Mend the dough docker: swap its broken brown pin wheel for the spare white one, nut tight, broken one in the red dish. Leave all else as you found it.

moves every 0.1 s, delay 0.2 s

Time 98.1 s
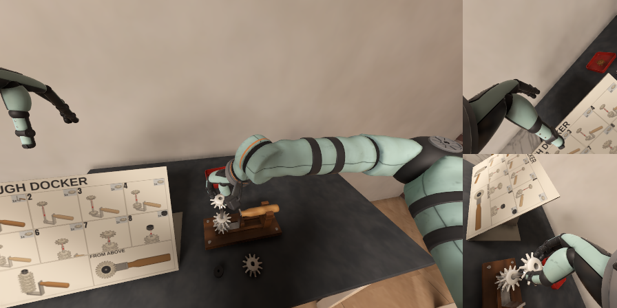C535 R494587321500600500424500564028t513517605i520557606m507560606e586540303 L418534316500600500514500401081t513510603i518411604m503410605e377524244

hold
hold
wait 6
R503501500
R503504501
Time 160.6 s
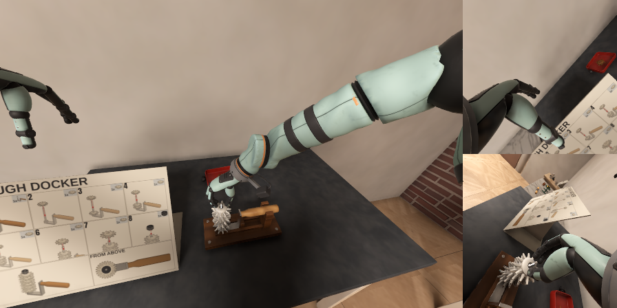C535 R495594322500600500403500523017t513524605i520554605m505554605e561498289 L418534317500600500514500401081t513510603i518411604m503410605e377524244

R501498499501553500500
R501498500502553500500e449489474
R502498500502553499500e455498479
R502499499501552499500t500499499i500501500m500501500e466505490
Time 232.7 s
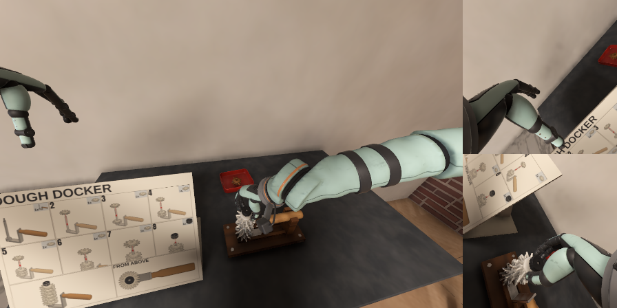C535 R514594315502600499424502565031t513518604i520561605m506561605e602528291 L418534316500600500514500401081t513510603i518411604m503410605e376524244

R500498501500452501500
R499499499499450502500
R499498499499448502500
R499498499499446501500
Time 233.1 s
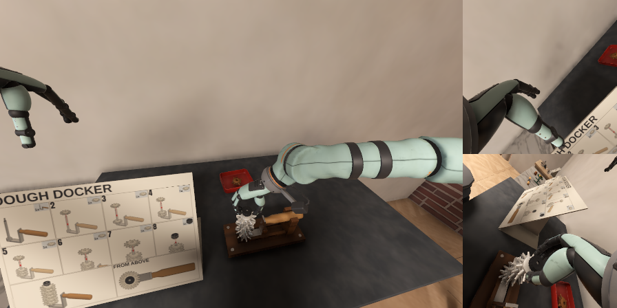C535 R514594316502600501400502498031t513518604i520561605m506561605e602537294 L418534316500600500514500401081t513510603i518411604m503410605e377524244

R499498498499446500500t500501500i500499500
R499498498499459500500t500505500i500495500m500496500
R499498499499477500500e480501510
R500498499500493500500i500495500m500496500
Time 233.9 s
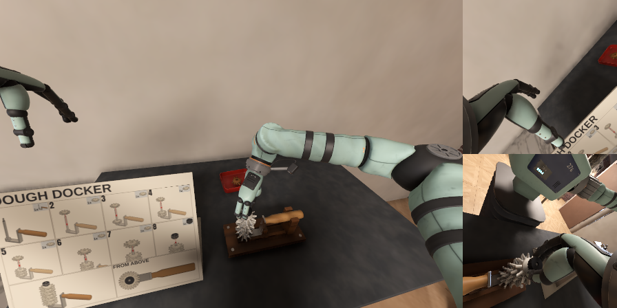C535 R514594316500600500434500425025t512520605i520557605m506557605e593543301 L418534316500600500514500401081t513510603i518411604m503410605e377524244

R501499499500553500500t503513497e525478479
R501499499500552500500t503514496i499492498m500494498
R500498498500549500500t503513497
R500499498500547500500
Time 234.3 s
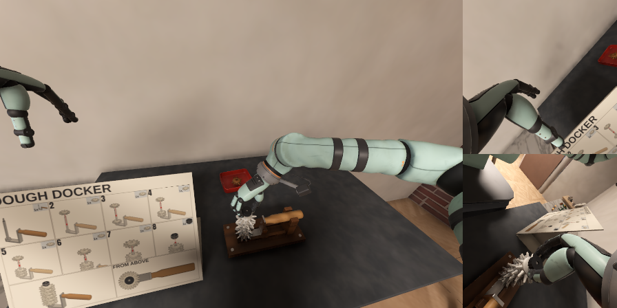C535 R514594316501600500400501492021t512523604i520557605m505557605e603535292 L418534316500600500514500401081t513510603i518411604m503410605e376524244

R500499498500547500500
R500499498500548500500
R500499499501551501500
R500499499501553500500
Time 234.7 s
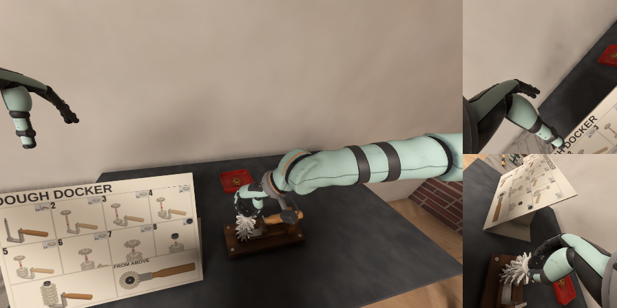C535 R514594316501600498420502560021t512522604i520556605m505556604e601527291 L418534317500600500514500401081t513510603i518411604m503410605e377524244

R499499499501554499500
R499498499501555499500
R500498499501554499500
R500499499501550499500t502509498i499495499m500496499
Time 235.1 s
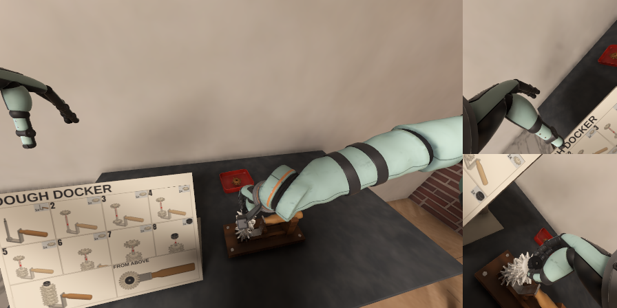C535 R513594316499600498489501599021t512522604i520556605m505556604e582519298 L418534317500600500514500401081t513510603i518411604m503410605e377524244

R500498499501535499500t501503500i500498500m500499500
R500498499501518499500t500499500i500501500m500501500
R501498499500507499500t500499500i500501500m500501500
Rt501498500i500502500m500501500
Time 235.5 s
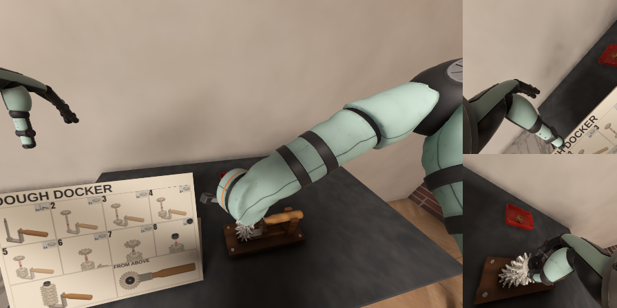C535 R514594316499600500549501587023t511522605i520557606m505557605e565510298 L418534316500600500514500401081t513510603i518411604m503410605e377524244

R501499499t501498500i500503500m500502500
Rt501497500m500503500
hold
R501499499500499500500m500501500
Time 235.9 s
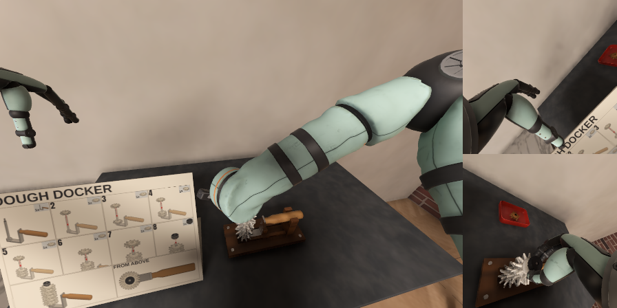C535 R513594316500600500552501586027t512520605i520559606m505559605e564510298 L418534316500600500514500401081t513510603i518411604m503410605e377524244

R502499499500495500500
R503499499501487500500
R502499499500473500500
R501499498500460500500
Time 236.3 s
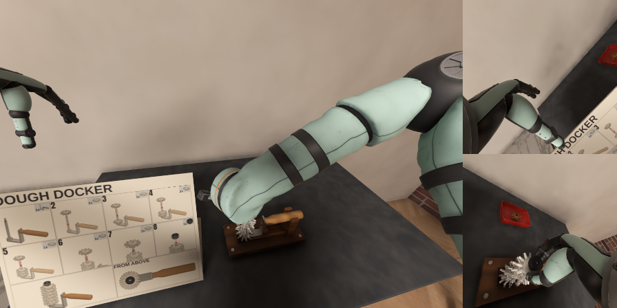C535 R514594316500600500546500589030t512518605i520561606m505561605e567511298 L418534316500600500514500401081t513510603i518411604m503410605e377524244

R502499499500454501500
R502498499500453501500
R501499499500453501500e549524487
R501499499500458501500
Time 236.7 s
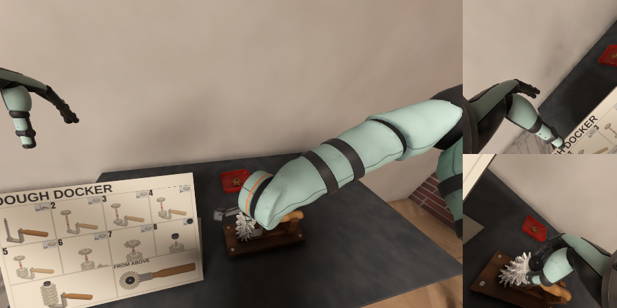C535 R514594316501600499487501599030t512518605i520561606m505561605e588522297 L418534316500600500514500401081t513510603i518411604m503410605e377524244

R501498499501475501500
R500498500
R499498499499499501500
Rt501504500i500495500m500497500
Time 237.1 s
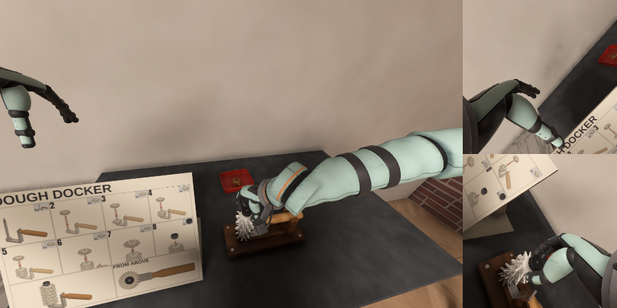C535 R514594316501600501442500581031t512518605i520561606m505561605e598527293 L418534316500600500514500401081t513510603i518411604m503410605e376524244

Rt501506500i500494500m500495500
hold
Rt500502500i499498500m500498500
R501499499t501511497i499493498m500496498
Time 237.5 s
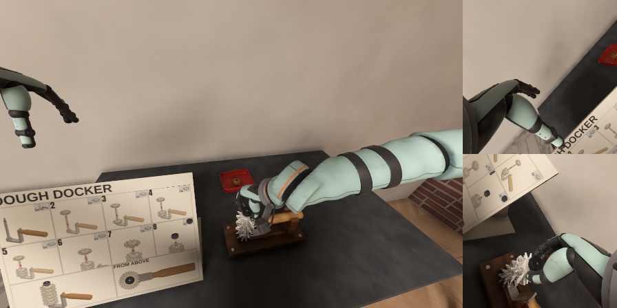C535 R514594316500600500442500581024t513521605i521557606m505558605e599527293 L418534316500600500514500401081t513510603i518411604m503410605e377524244

Rt502521493i498488496m500491496
Rt503527489i498485495m499488495
hold
R501499499500505500500t502522492
R501499499500525500500t501517495i498489497m500490497
R501499499500540500500
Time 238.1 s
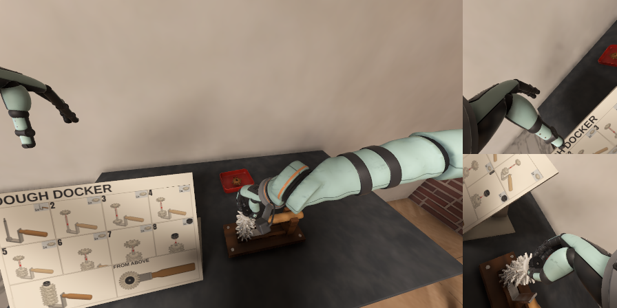C535 R514594316500600500443500582019t513524604i521556605m504557605e598527293 L418534316500600500514500401081t513510603i518411604m503410605e377524244

R501498499501527500500t501519494i497488497
Rt501521492i497487496m500489496
R502499499t501518494i498490497m500491497
Rt501515495i499491497m500493497
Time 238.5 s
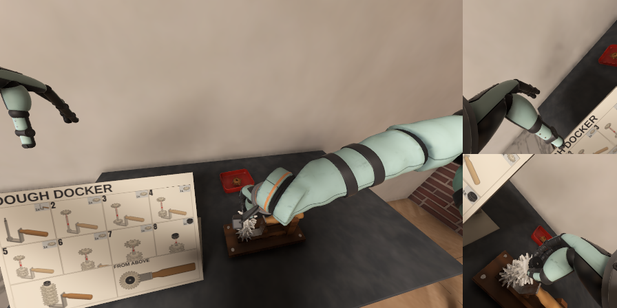C535 R514594316500600500479500598020t513523604i520555606m505557605e590523297 L418534316500600500514500401081t513510603i518411604m503410605e377524244

R502499499500501499500t501518494i498490497m500492497
R502499499500506499500t501520493i498489496m500491496
R502499499499513500500t501523492i497487496m500490496
R502499499499525500500t502525491m500489496e471485504
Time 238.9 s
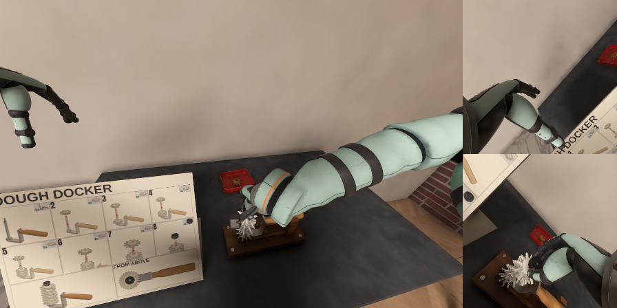C535 R514594316500600500481500598020t513523604i521555605m505556605e587522298 L418534316500600500514500401081t513510603i518411604m503410605e377524244

R502499499500532500500t501519494i498490497m500492497
Rt500505498i500497499m500498499
R502499499500497499500t501499500i501501500m500501500
R503499499500474500500t502499500i500502500m499501500
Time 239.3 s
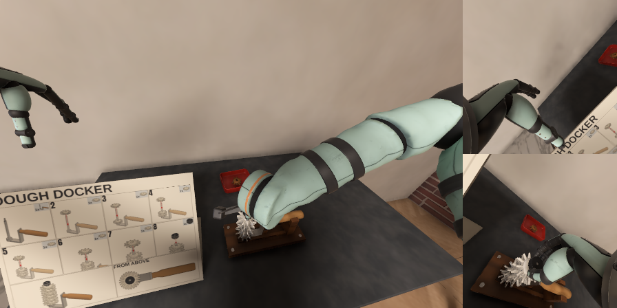C535 R514594316500600500517500599020t512523604i520555605m505557605e577516299 L418534316500600500514500401081t513510603i518411604m503410605e377524244

R503499499500457501500t501498500i500502500m500502500
R502499499500451501500t500498500i500502500m500503500
R501498499500454501500t500497500i500503500m500503500
R500498500501472501500i500503500m500501500
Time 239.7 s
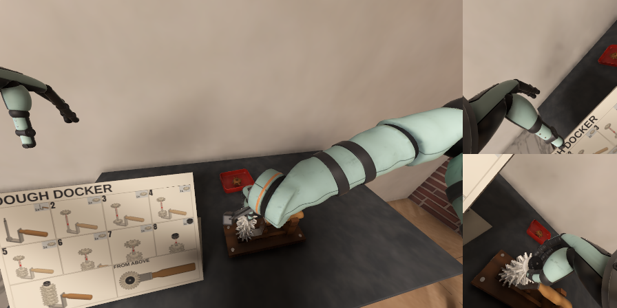C535 R514594316501600499472501596025t513520604i521558605m505558605e593525296 L418534316500600500514500401081t513510603i518411604m503410605e377524244

hold
R499498499
R500498499t500504500i499496500m500498500
Rt500505500i499494500m500496500
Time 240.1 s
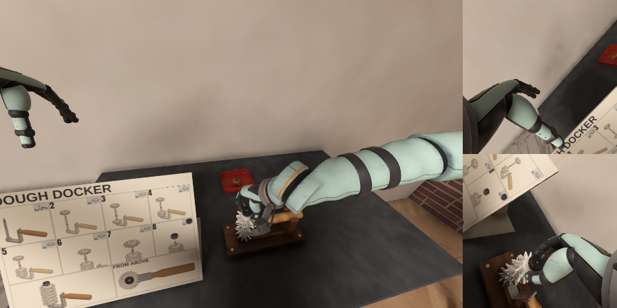C535 R514594316501600500442500581030t513518604i521561606m505560605e599528293 L418534316500600500514500401081t513510603i518411604m503410605e377524244

hold
Rt500504500i500499499m500496500
Rt500505499i499496499m500498500
Rt501516495i499491497m500494497
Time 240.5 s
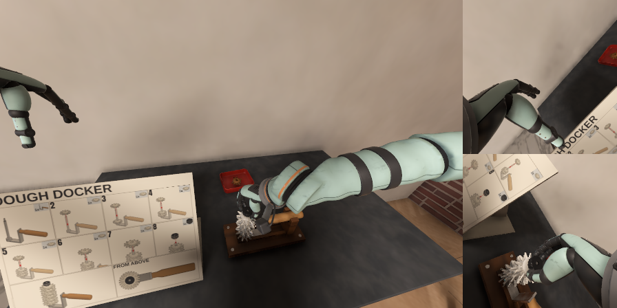C535 R514594316500600500442500581023t513521605i520558605m505557605e599528293 L418534316500600500514500401081t513510603i518411604m503410605e377524244

Rt502523491i498486496m500490495
Rt502518494i499489497m500492497
Rt502518494i498488497m500491497
hold
R501498499500505500500i498489497
R501499498500525500500e479489509
R501499499500539500500
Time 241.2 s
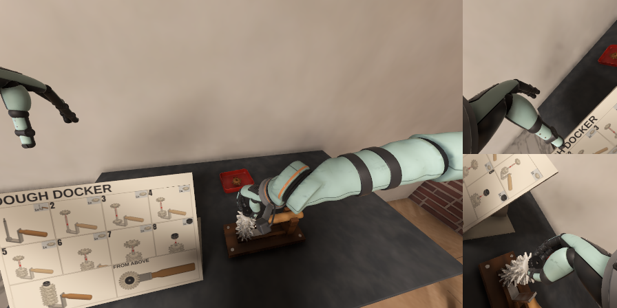C535 R514594316500600500443500582020t513524604i520556605m505557605e599528293 L418534316500600500514500401081t513510603i518411604m503410605e377524244

R501498499500527499500t504520493i498487496m499490496
Rt506523492i497486496m499488496
R502499499501502500500t508526490i497485495m499486494
Rt509526490
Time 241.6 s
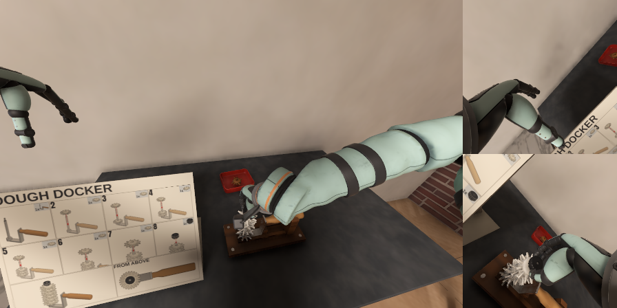C535 R514594316500600500479500598020t509524604i521556605m506557605e590523297 L418534316500600500514500401081t513510603i518411604m503410605e377524244

hold
R502499499499501500500t510525490m498487495
R502499499499505500500
R502498499499513499500i498487496
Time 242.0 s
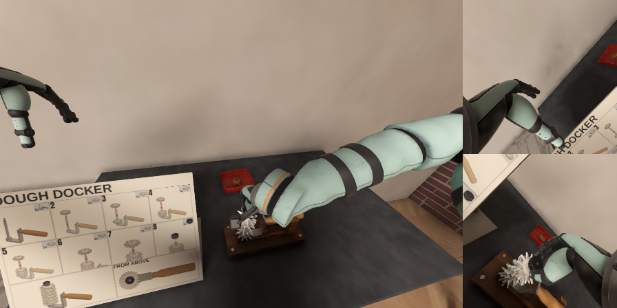C535 R514594316500600500480500598020t509524604i521555605m506557605e589523297 L418534316500600500514500401081t513510603i518411604m503410605e377524244

R501498499499526499500
R500498499500532500500t507517494i498490497m500493497
R500498498501519500500t502505499i498497499m500498499
R501499498501498499500t500499500i499501500m500501500
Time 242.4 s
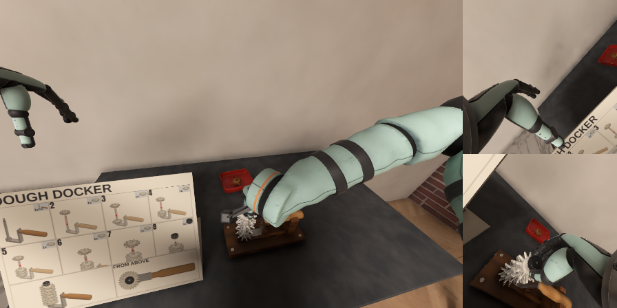C535 R514594316500600499507501600019t510524604i522556605m504555604e578517299 L418534316500600500514500401081t513510603i518411604m503410605e377524244

R502499499500474500500t500498500i499502500m500501500
R503499499499457501500t501498500i500502500m500501500
R503499499499451501500t500498500i500502500m500502500
R501498500500454501500t500496500i500503500m500504500e541518484
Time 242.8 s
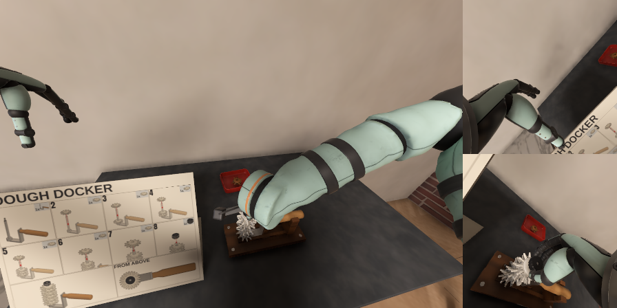C535 R514594316501600499490501600023t510522604i521558605m504558605e589523298 L418534316500600500514500401081t513510603i518411604m503410605e377524244

R500498500501473501500t500497500i500503500m500502500
R499498499501491501500m501500500
R499498499m500499500
Rt503503501i499495500m501498501
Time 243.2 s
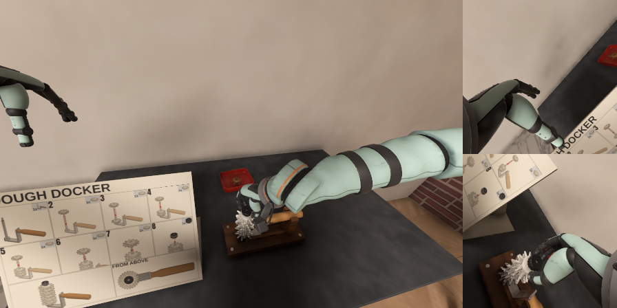C535 R514593315501600500442501581030t510519604i521561606m504561605e599527293 L418533316500600500514500401081t513510603i518411604m503410605e376524244

Rt503504501i499494500m501496501
Ri499494500
Rt501501500i499499500m500499500
Rt501511497i499494498m500495498
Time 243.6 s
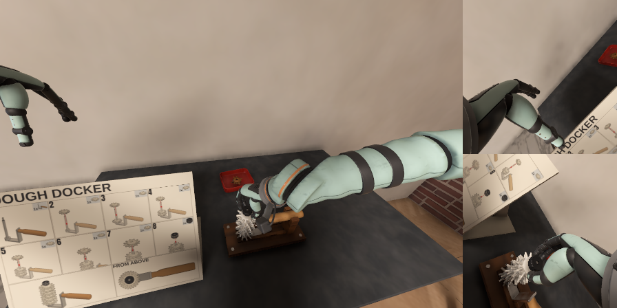C535 R514593315501600500441501581025t512521605i521558606m505558606e599527293 L418533316500600500514500401081t513510603i518411604m503410605e377524244

Rt502522493i498489497m499491496
Rt503527489i498486495m499487494
hold
R501498499500505500500t503526490i498484495m500487495
R501498499500525500500t502525490
R501498499500540499500
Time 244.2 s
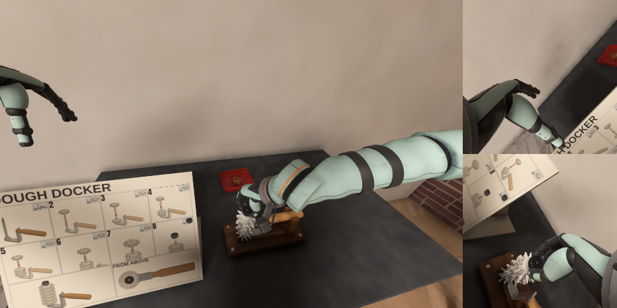C535 R514594315500600499443501582019t513524604i520557605m504556605e599527293 L418533316500600500514500401081t513510603i518411604m503410605e377524244

R500498499501527499500i497485495
R501499499501509500500t508523492i497487496
Rt510520494i497490497m500489496
Rt511516496i497492498m500491497
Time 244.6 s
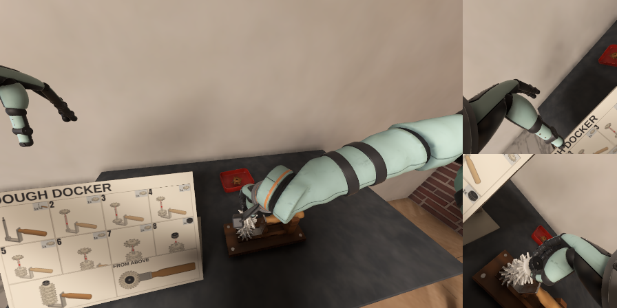C535 R514593315501600500479500598018t506525603i522554605m505557605e590523297 L418534316500600500514500401081t513510603i518411604m503410605e378524244

R502498499500501500500t511512497i497494498m499493498
R502499499500506500500t511510497i497495498m499494498
R502499498499513500500t510508498m499495498
R502499499499526500500i498495499m500494498
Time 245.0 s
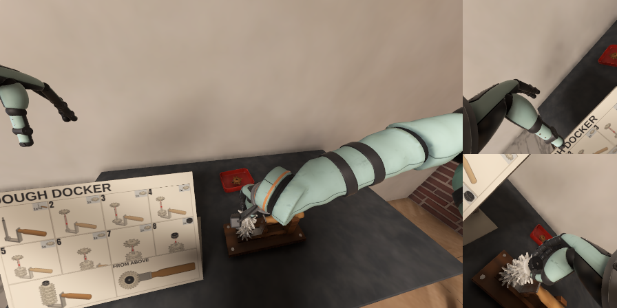C535 R514593315500600500481500598019t508524604i522555605m506557605e588522297 L418533316500600500514500401081t513510603i518411604m503410605e377524244

R503499499500533499500t506508498i498496499m500495498
R502498499501519499500t501503500i500498500m500499500
R500498499500498500500t499500500i500499500m500502501
R500498498499475500500t500499500i500500499m500503501
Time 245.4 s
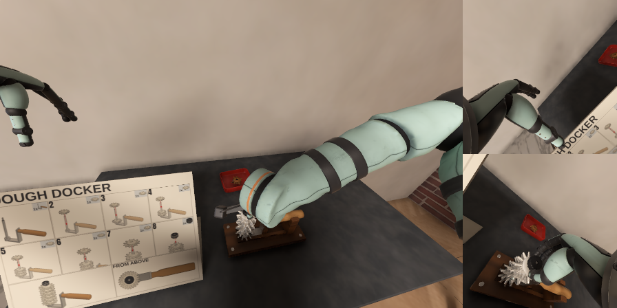C535 R514593315500600499516501599021t510523604i521557606m506556605e577516298 L418533316500600500514500401081t513510603i518411604m503410605e377524244

R501499498500458500500t500498500i500501499m500504500
R502499499500451501500t500498500i500502500m500504500
R502498500500454502500t500496500i500503500e542519483
R501498500501473502500t500497500i500503500
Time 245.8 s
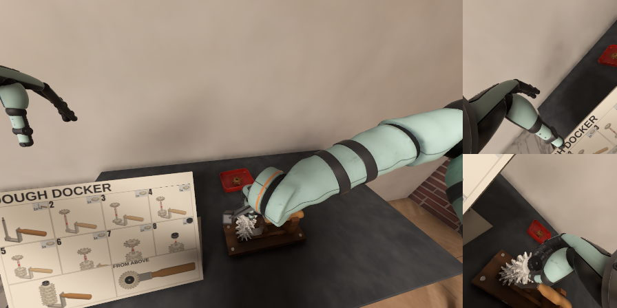C535 R514594315501600499472502596025t509521604i521558605m505559606e594526296 L418533316500600500514500401081t513510603i518411604m503410605e377524244

R500498499501491501500
Ri500501500
Rt504504500i498496500m500496499
Rt504505500i498495500m500494499
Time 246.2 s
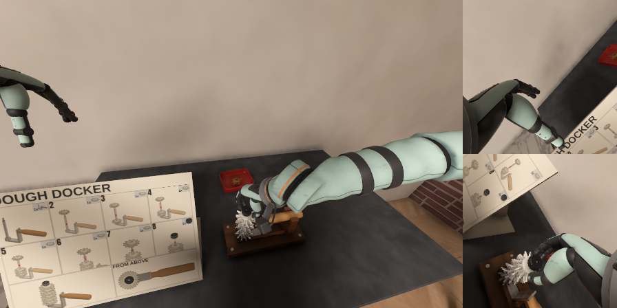C535 R514593316500600500441500581031t509518604i522562605m505562606e599528293 L418534316500600500514500401081t513510603i518411604m503410605e377524244

Ri499495500
Rt501504500i500495500m500495500
Rt501506499i500497499m500498499
Rt502516495i499493498m500494497
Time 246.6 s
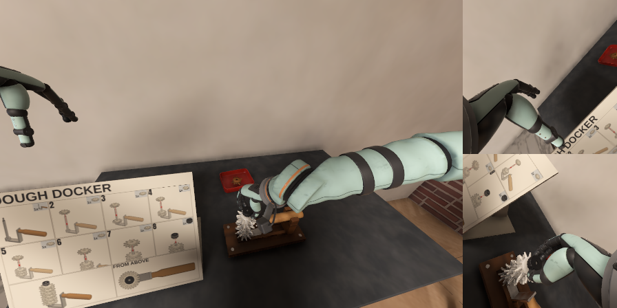C535 R514593315500600500442500581024t512521604i520558605m505557605e600528293 L418534316500600500514500401081t513510603i518411604m503410605e377524244

Rt503526490i498489496m499490495
Rt503526490i498488496m499489495
Rt504525490i498486496m499488496
Ri498485496
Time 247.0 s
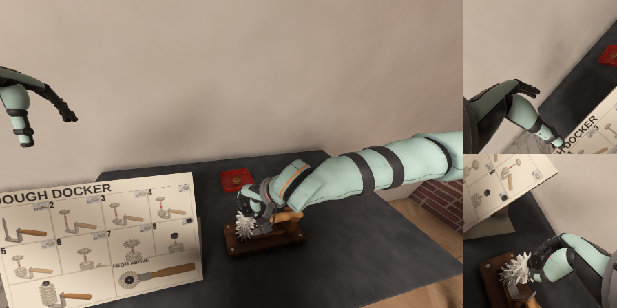C535 R514594315500600500442500581019t511525603i520557605m505556604e600528293 L418534316500600500514500401081t513510603i518411604m503410605e377524244

R500498499500505500500
R500499498499526500500
R500499498500540499500
R500498499501527499500
Rt510522492i497487496
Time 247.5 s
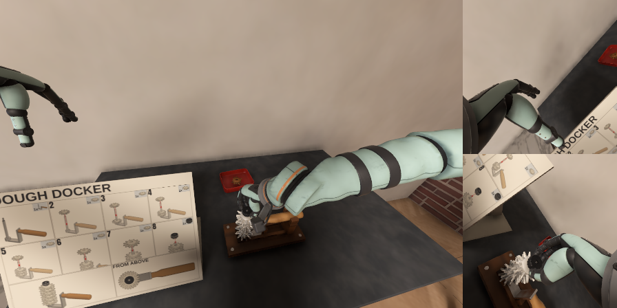C535 R514594315500600499464501593018t508525603i521557605m504555605e591524296 L418533316500600500514500401081t513510603i518411604m503410605e376524244

R502498499500502500500t512520494i497490497m500489496
Rt513517495i497491497m500492497
Rt510511497i498494498m500495498
Rt502504499i499498499m500498499
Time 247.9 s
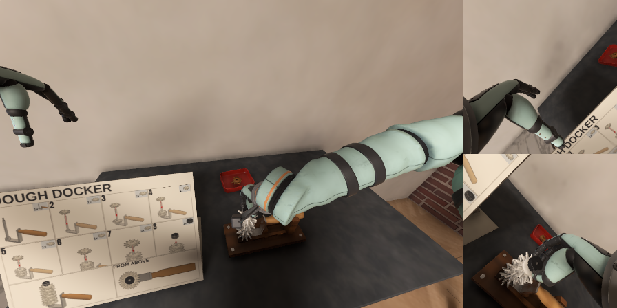C535 R514594315500600500479500598018t505525603i522555605m505556605e590523297 L418534316500600500514500401081t513510603i518411604m503410605e377524244

R501499499t498500499i501500500m499500500
Rt498500500i500501500m500501500
Rt499499500i500502500m500501500
Rt500498500i499502500m500502500
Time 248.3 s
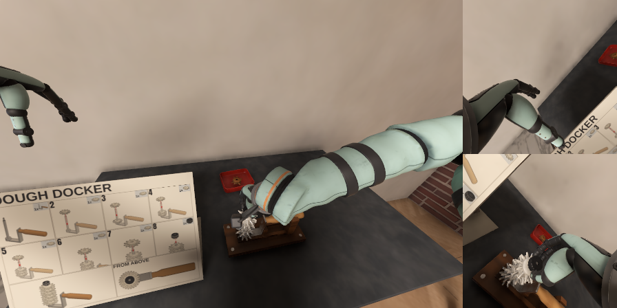C535 R514594315500600500479500598021t505523603i522556605m504558605e590523297 L418534316500600500514500401081t513510603i518411604m503410605e377524244

Rt501493500i499506500m500506500
Rt504493501i499508500m500506500
Rt506494501i499506500m501504500
Rt506497501i499501500m501501500
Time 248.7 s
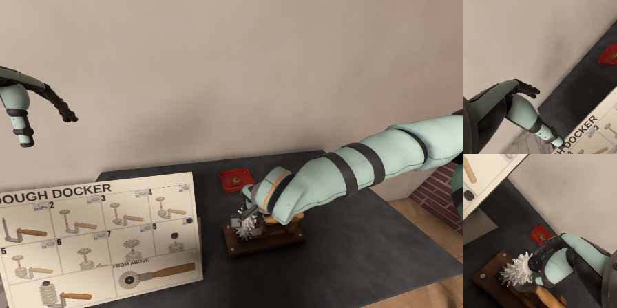C535 R514594315500600500479500598032t506518603i521563605m504563605e589523297 L418534316500600500514500401081t513510603i518411604m503410605e377524244

R501496499t504497500i499501500m501502500
R501487499t502492500i499506500m500507500
R500477497t501490500i500509500m500509500
R499470491i500507500
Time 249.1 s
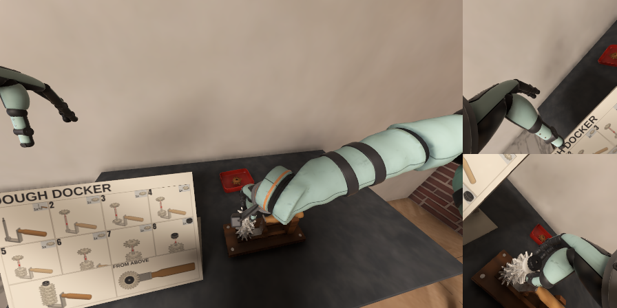C535 R514591315500600500479500598040t512513604i520566605m505566605e590522296 L418534316500600500514500401081t513510603i518411604m503410605e377524244

R497467484
R495469476
R494474472
R495480475
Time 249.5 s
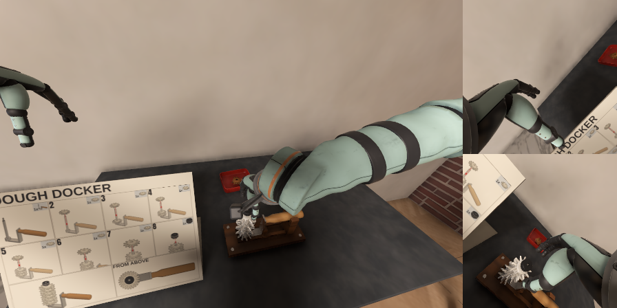C535 R513578309500600500479500598055t512506604i520573605m505573605e590513291 L418534316500600500514500401081t513510603i518411604m503410605e377524244

R497485481
R499491489
hold
hold
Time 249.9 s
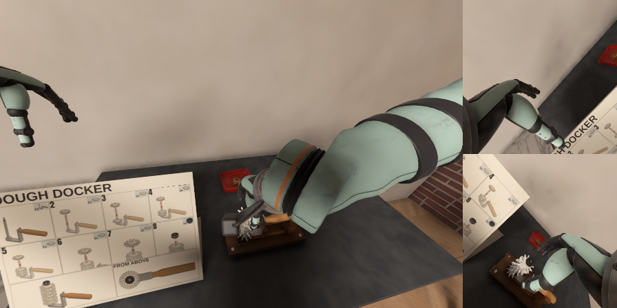C535 R511572301500600500479500598055t512505604i520573605m505573605e587506288 L418534316500600500514500401081t513510603i518411604m503410605e377524244

hold
hold
hold
hold
